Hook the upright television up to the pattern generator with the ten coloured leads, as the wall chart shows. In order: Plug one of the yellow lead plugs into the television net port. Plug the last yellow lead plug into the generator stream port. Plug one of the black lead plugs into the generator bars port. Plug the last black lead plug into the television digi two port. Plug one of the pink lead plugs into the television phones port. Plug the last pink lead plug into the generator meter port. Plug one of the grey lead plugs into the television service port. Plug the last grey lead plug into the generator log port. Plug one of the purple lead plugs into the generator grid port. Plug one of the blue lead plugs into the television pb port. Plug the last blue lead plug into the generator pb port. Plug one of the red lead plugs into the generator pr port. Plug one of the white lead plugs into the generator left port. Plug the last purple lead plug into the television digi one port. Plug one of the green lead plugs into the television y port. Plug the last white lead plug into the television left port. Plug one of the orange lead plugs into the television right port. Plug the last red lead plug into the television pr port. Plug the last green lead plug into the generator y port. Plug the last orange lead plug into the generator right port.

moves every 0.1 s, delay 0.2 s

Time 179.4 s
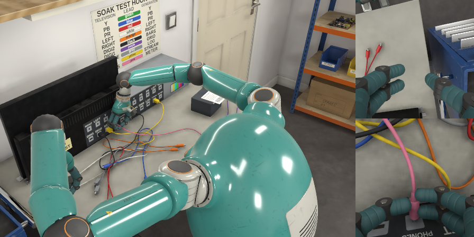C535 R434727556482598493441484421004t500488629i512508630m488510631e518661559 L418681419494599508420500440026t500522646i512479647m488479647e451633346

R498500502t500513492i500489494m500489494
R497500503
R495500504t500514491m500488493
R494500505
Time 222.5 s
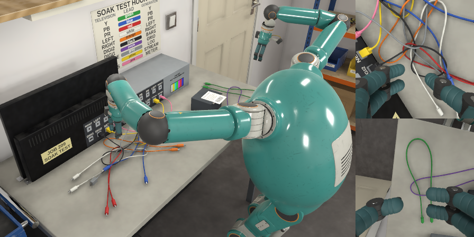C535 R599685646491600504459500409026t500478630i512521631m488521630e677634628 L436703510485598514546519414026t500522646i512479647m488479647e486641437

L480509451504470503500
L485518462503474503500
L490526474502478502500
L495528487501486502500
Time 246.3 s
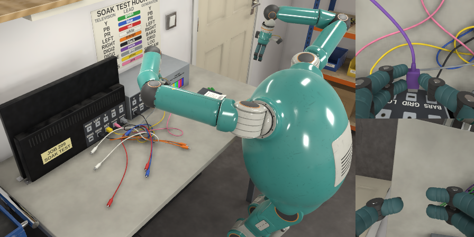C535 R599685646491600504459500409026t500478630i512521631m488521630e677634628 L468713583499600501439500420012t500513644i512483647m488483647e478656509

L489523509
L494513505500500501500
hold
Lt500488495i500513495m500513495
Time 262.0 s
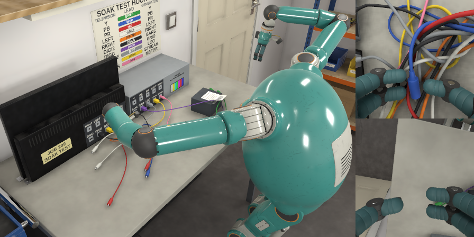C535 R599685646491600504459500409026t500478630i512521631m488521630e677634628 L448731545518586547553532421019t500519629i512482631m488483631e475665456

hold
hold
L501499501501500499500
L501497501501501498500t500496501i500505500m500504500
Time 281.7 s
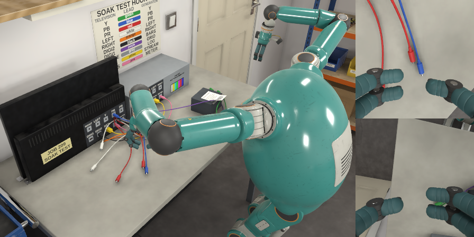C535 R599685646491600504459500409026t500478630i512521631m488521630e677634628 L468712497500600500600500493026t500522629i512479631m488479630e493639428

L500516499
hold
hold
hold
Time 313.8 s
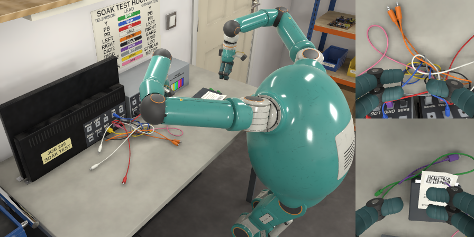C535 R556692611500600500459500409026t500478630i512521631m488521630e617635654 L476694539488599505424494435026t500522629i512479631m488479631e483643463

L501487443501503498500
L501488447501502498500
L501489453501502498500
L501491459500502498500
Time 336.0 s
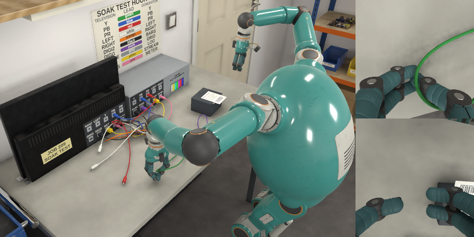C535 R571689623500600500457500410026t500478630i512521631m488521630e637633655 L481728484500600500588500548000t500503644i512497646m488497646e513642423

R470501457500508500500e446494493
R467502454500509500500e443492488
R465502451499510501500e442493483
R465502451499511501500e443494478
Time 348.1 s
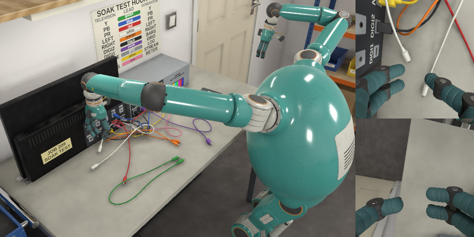C535 R604685654491600504459500409026t500478630i512521631m488521630e682634637 L422709520500600500585500448026t500522646i512479647m488479647e481638478

L499502501501499500500t500497500i500503500m500503500
L498512502506493500500t500496499i500503499m500503499
L496523502512487500500t500498500i500503500m500503500
L495530502516483501500t500496499i500503499m500504499
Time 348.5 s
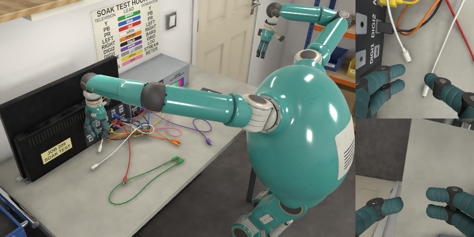C535 R604685654491600504459500409026t500478630i512521631m488521630e682634637 L421711520500600503587501452022t500520646i512481646m488481647e481639477

L495531503516483502500t500501500i500499500m500499500e502510480
L496529504513487502500t500501500i500500501m500500501
L497525505509492502500i500499501m500499501
L499521505504496501500
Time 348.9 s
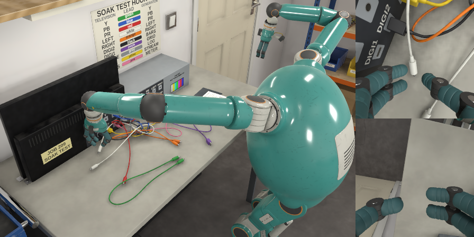C535 R603685654491600504459500409026t500478630i512521631m488521630e682633637 L419724522494597524596512474020t500519645i512482646m488482646e481644469

L499513504t500496501i500504500m500505500
L499507502i500506500m500506500
L500502501t500495500m500506500
Lt500494500i500506500m500506500
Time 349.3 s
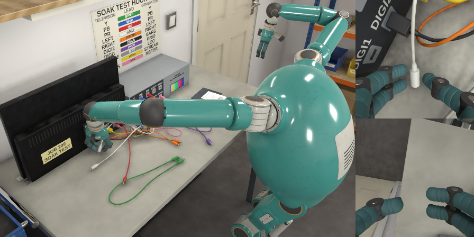C535 R603685654491600504459500409026t500478630i512521631m488521630e682634637 L419730524493596527597513478017t500518646i512483647m488484647e481647469

Lt500494500i500506500m500506500
Lt500499499i500501499m500504499
Lt500494497i500505497m500505497
Lt500489495i500508496m500508496
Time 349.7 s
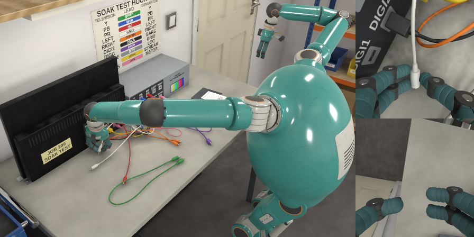C535 R603685654491600504459500409026t500478630i512521631m488521630e682634637 L419730524493596527597514478009t500514647i512487648m488489648e481647470

L499500499t500485493i500511495m500510495
L496500493499502500500i500510496
L493499486498505500500
L491499481497507500500t500487494
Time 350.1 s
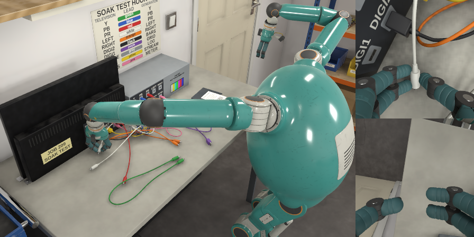C535 R603685654491600504459500409026t500478630i512521631m488521630e682634637 L418730523493596526596514476007t500513645i512488646m488490647e480648470

L489500478496508500500m500510496
L488501478495508500500
L489502479495508500500
L490501482496507500500
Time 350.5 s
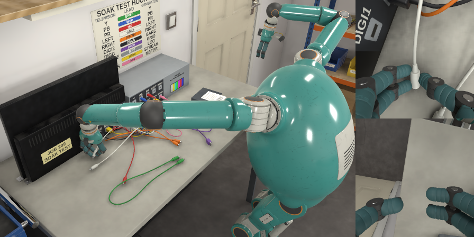C535 R603685654491600504459500409026t500478630i512521631m488521630e682634637 L414730514496598522593512465007t500513645i512488646m488490647e480650471

L492501485497505500500t500490496i500508497m500507497
L496501492498503500500t500497499i500503499m500503499
Lt500501500i500499500m500499500
Lt500502500i500498500m500498500
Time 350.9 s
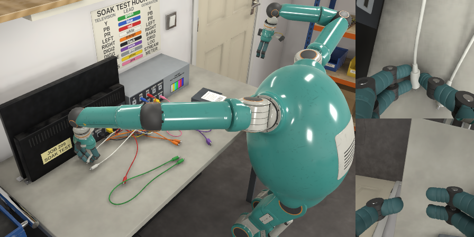C535 R603685654491600504459500409026t500478630i512521631m488521630e682634637 L411730508498598518590510457008t500514646i512488646m488489647e479653473

L500501499t500503500i500496500m500497500
Lt500504500i500496500m500496500
Lt500508500i500493500m500492500
L500500500t500509500
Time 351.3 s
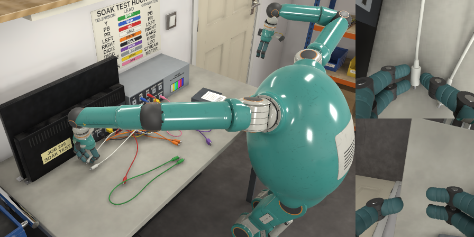C535 R604685654491600504459500409026t500478630i512521631m488521630e682634637 L411731508498598518590510457014t500516645i512484647m488486647e479653473

Lt500509500
hold
L500499500t500504500
L500493500
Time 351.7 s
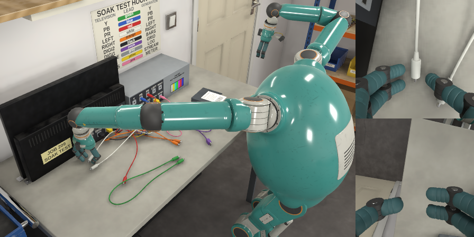C535 R603685654491600504459500409026t500478630i512521631m488521630e682634637 L411730508498598518590509457028t500524645i512479647m488480647e479653473

L500484500t500500501e501489499
L501474499498502500500t500497501e502484500
L503468496495503500500t500496500e503481499
L507465489493504500500e505477493
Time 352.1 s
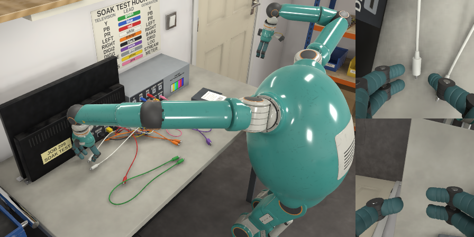C535 R603685654491600504459500409026t500478630i512521631m488521630e682634637 L411724507498599517589509456029t500526646i512479647m488479647e480649472

L510465483492504499500
L511466481493504499500
L511471482493504499500
L510477484494504500500
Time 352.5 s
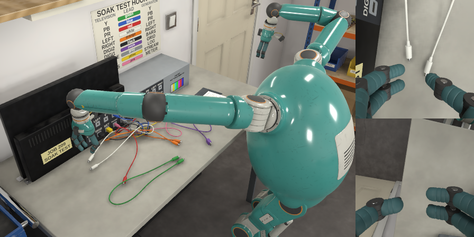C535 R603685654491600504459500409026t500478630i512521631m488521630e682634637 L415709501499600506587504450026t500523645i512479647m488479647e482640468

L508481487496503500500
L505489493
L501496498
hold
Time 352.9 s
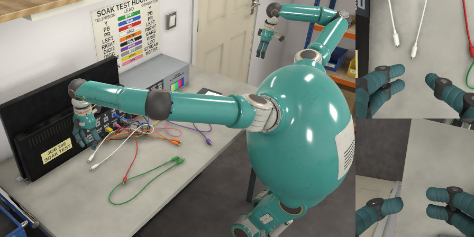C535 R604685654491600504459500409026t500478630i512521631m488521630e682634637 L418701495500600501585500447026t500523645i512479647m488479647e485636463

hold
Lm500499500
Lt500507503i500492502m500492502
Lt500524505i500475504m500475504
Lt500540503i500458503m500463503
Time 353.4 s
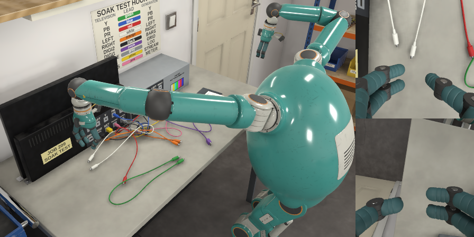C535 R603685654491600504459500409026t500478630i512521631m488521630e682634637 L418701495500600500585500447027t500523645i512479647m488479647e485636463

Lt500545497i500457498m500456497
Lt500531495i500469495m500468495
Lm500482496
Lm500493498
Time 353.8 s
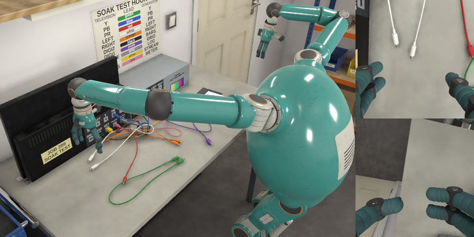C535 R603685654491600504459500409026t500478630i512521631m488521630e682634637 L418701495500600500585500447111t500566649i512436650m488438650e485636463

hold
Li500499500
L501502500t500496500i500505500m500504500
L501508501499502500500t500488500i500513500m500512500
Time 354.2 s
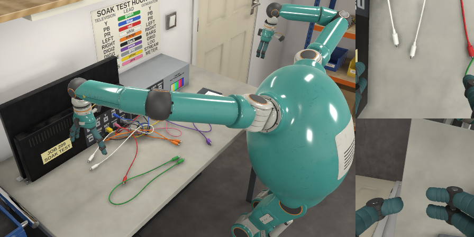C535 R603685654491600504459500409026t500478630i512521631m488521630e682634637 L418701495500600500585500447126t500575646i512426646m488426647e485636463

L500514502499504500500t500488500m500512500
L500518504500504500500t500490500i500511500m500511500
L501519504500504500500t500493500i500512500m500511500
L501519504500504500500t500495500i500512500m500511500
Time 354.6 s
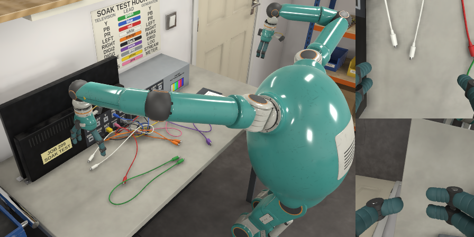C535 R603685654491600504459500409026t500478630i512521631m488521630e682634637 L418705496500600500583500444108t500563646i512438647m488438647e484638464

L501518503500504500500t500495500i500512500m500511500
L501518503500504500500t500494499i500512496m500511498
L501518503500504500500t500492500i500512492m500511494
L500518503501504500500t500492500i500513486m500512489e497504505
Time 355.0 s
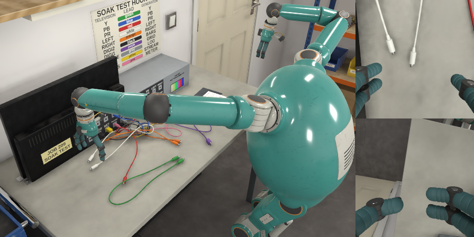C535 R603685654491600504459500409026t500478630i512521631m488521630e682634637 L419713497500600500579500439088t500556646i512452647m488451647e483641465

L500518503500504500500t500491498i500512487m500513486
L500517503500504501500t500491495i500510492m500511490
L501517503500504500500t500491491i500510497m500510494
L501511502t500490488i500506499m500509498
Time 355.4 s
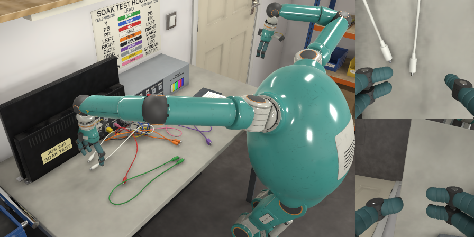C535 R603685654491600504459500409026t500478630i512521631m488521630e682634637 L419721499500600500575500434061t500546645i512469632m488467634e482643466

Lt500488488i500506499m500506499
L500500500t500490492m500505499
Lt500493497i500503500m500503500
Lt500495499
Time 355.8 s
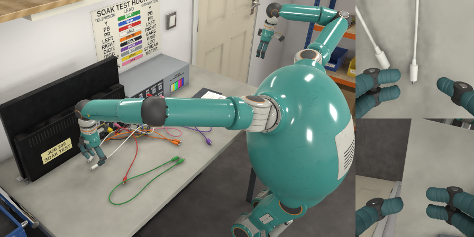C535 R603685654491600504459500409026t500478630i512521631m488521630e682634637 L419725499500600500573500432038t500532631i512477631m488477631e482644467

Lt500495500
Lt500495500
hold
Lt500498499i500502499m500502499
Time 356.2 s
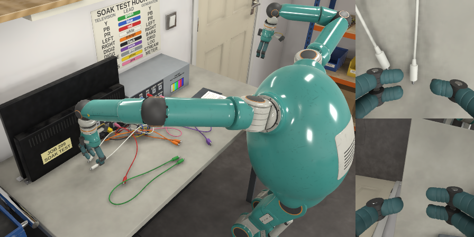C535 R603685654491600504459500409026t500478630i512521631m488521630e682634637 L419725499500600500573500432029t500525629i512479631m488479631e482644467

Lt500499500i500499500m500500499
Li500499500m500499500
Li500499500m500499500
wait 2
L502500498 B502500500
L504500495 B505499500
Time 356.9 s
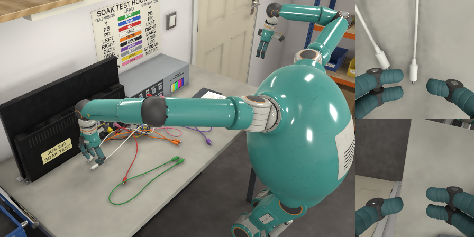C535 R603685654491600504459500409026t500478630i512521631m488521630e682634637 L419725499500600500574500432026t500522630i512479630m488479630e482644467

L505500493 B509498500
L506500492 B511498500
L507500492 B513498500
L507500491 B512498500
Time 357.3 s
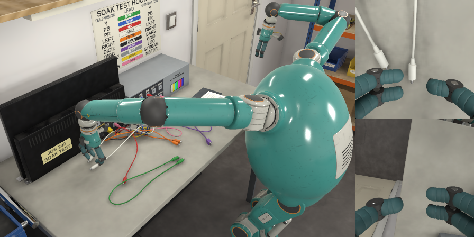C535 R601685656491600504459500409026t500478630i512521631m488521630e680634640 L419725499500600500574500432026t500522630i512479630m488479630e481643466

L506500492 B511498500
L505500494 B508498500
L503500497 B504499500
hold
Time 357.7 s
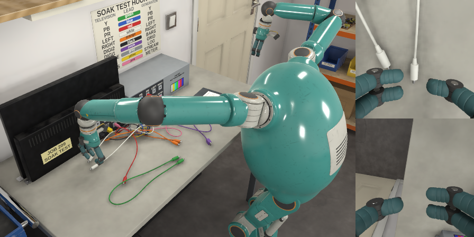C535 R598685660491600504459500409026t500478630i512521631m488521630e677634643 L419725500500600500574500432026t500522630i512479630m488479630e479642465

hold
hold
hold
hold
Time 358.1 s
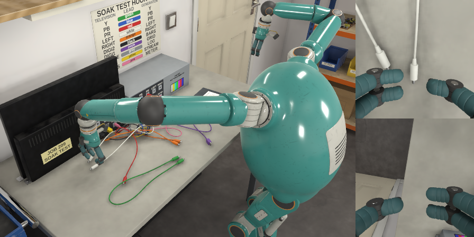C535 R598685660491600504459500409026t500478630i512521631m488521630e677634643 L419725499500600500574500432026t500522630i512479630m488479630e480642465

L501510502505500505500t500499499
L502519503509500510500t500497499i500502500m500502500
L503521502507500508500t500496500i500503500m500503500
L501517501t500498500i500501500m500501500
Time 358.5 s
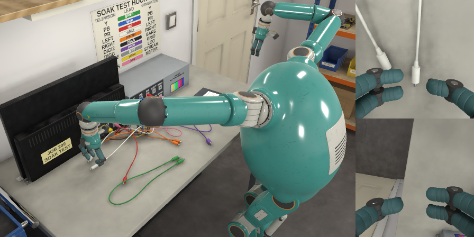C535 R598685660491600504459500409026t500478630i512521631m488521630e677634643 L419729500493600506573509432025t500522629i512479630m488479630e481642461

L500513501t500496499i500503499m500503499
L500509501t500501500i500501500m500501500
L500504500t500498499i500503499m500503499
Lt500501500i500500501m500500501
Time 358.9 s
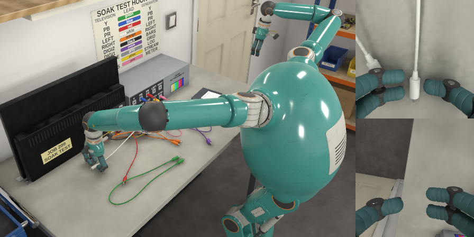C535 R598685660491600504459500409026t500478630i512521631m488521630e677634643 L419735501491599508573512433019t500518629i512482630m488482630e481644460

Lt500497499i500503499m500502499
Lt500495498i500504499m500504499
L500501500t500498501i500503500m500503500
Lt500497502i500504501m500503501
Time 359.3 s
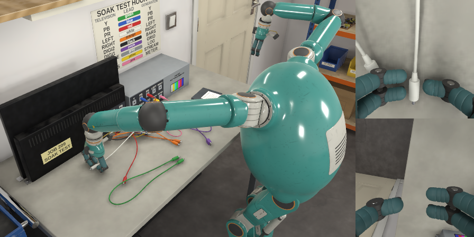C535 R598685660491600504459500409026t500478630i512521631m488521630e677634643 L419735501491599508573513433015t500516628i512484629m488484629e481644460

Lt500498502i500503501m500503501
Lt500497501i500504501m500504501
Lt500497500i500505500m500505500
Lt500502500i500505500m500499500
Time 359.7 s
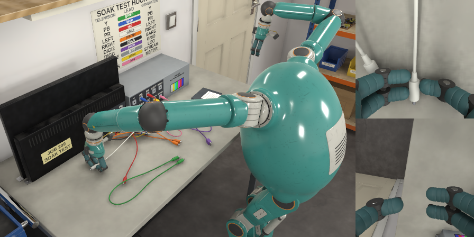C535 R598685660491600504459500409026t500478630i512521631m488521630e677634643 L419735501491599508573513433008t500513629i512488630m488487631e481644460

Lt500500499i500501499m500501499
Lt500496498i500503498m500504498
Lt500492496i500504497m500507497
Lt500492496i500505497m500507497
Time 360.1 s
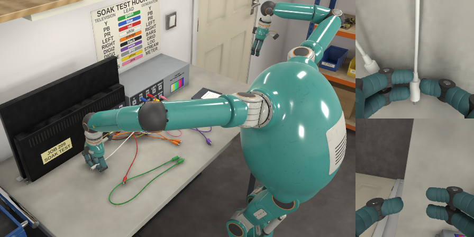C535 R598685660491600504459500409026t500478630i512521631m488521630e677634643 L419735501491599508573513433007t500513629i512490630m488488630e481644460

hold
hold
L500491500t500490494i500508495m500509495
L500480500t500489493i500509495m500510495
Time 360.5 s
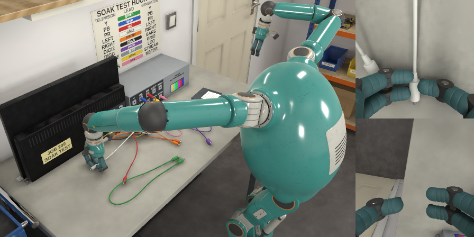C535 R598685660491600504459500409026t500478630i512521631m488521630e677634643 L419735501491599508573513433005t500512629i512490630m488489630e481644460

L500469500500502500500m500511495
L501463500499506499500t500488493i500509495
L503455504498512499500
L507451510498517498500e504485501
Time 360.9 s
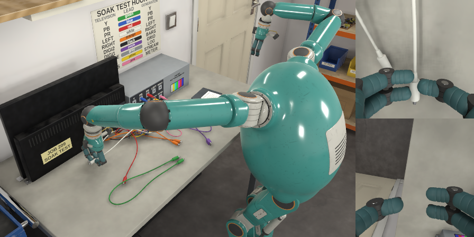C535 R598685660491600504459500409026t500478630i512521631m488521630e677634643 L419724501492599508570512430004t500512629i512491630m488489630e483641457

L517457523497519498500
L526467535497520498500
L532483543496521497500
L534493548496521498500
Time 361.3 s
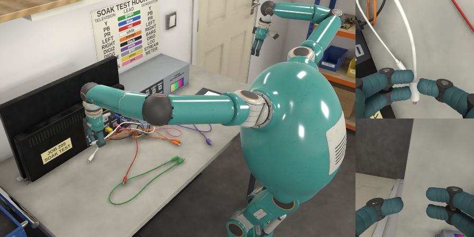C535 R598685660491600504459500409026t500478630i512521631m488521630e677634643 L426706510496600507549508413004t500511629i512491630m488489630e484636459

L535499549496521498500e492494525
L536500549496521498500e492493528
L536501549497520499500e492495530
L536501549497520499500e493495534
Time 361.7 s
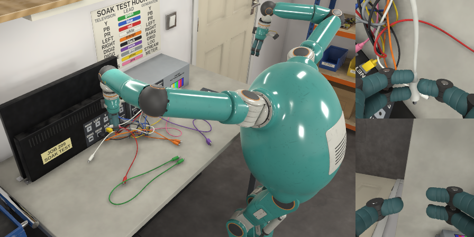C535 R598685660491600504459500409026t500478630i512521631m488521630e677634643 L441704530500600501520501402004t500511629i512491630m488489630e481633469

L535501548496521499500e493496539
L535500549496521500500e495496542
L536500549497521500500e497497544
L537500549497521500500e500496548
